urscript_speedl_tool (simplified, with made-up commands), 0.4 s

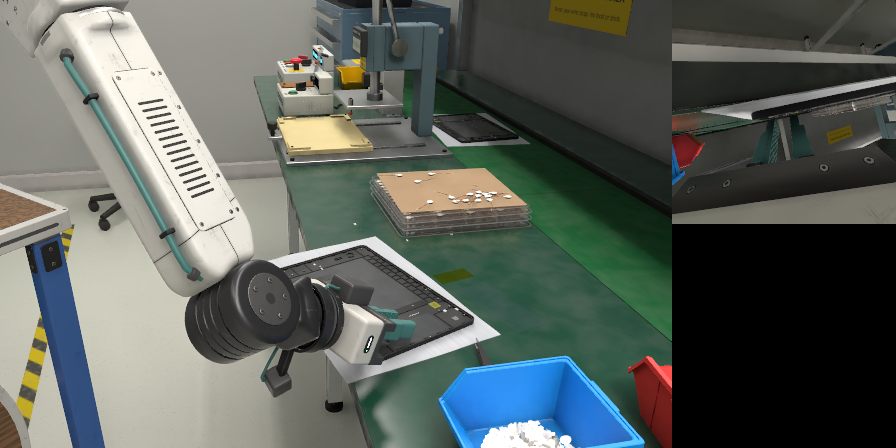R 70 395 587, 69 44 57, -64 0 77, 18. Camera 418, 0 41 91, 100 0 0

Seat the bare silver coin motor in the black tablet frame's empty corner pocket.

speedl(in_tool([0.006, 0.000, 0.003, 0.00, 0.00, 0.00]), a=5)
rq_move(213)
